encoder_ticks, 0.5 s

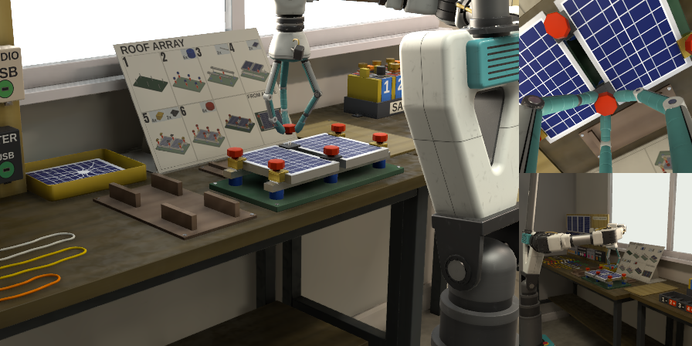R joints 107 41 -92 88 -83 94 -162, 587 -152 93, 0 0 -100, 88 48 0, 25, tips 0 -18 199, 16 10 199, -17 10 199. Torso joints 253. Base. Camera -685 1087 525, 71 -64 -29, -67 -74 0
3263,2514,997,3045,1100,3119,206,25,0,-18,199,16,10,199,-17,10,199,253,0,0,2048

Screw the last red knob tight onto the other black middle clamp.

3252,2517,993,3050,1093,3108,206,10,0,0,193,-7,-5,189,6,-5,190,253,0,0,2048
